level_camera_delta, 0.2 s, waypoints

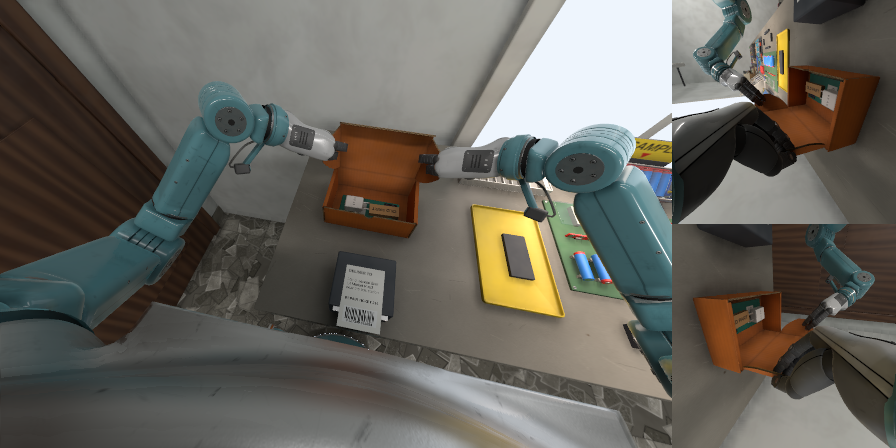R 215 345 347, 3 69 73, -100 1 4, 2, tips 15 39 123, 21 52 123, 4 60 124. L -18 346 395, 26 68 69, -94 0 35, 1, tips 15 -38 123, 20 -51 123, 4 -57 123. Base. Camera 1304, 0 86 51, 100 0 0

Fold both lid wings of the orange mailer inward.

R493500498499511501498t501512496i499493498m500496499 L505500495499489500499t501487495i500509495m500503499
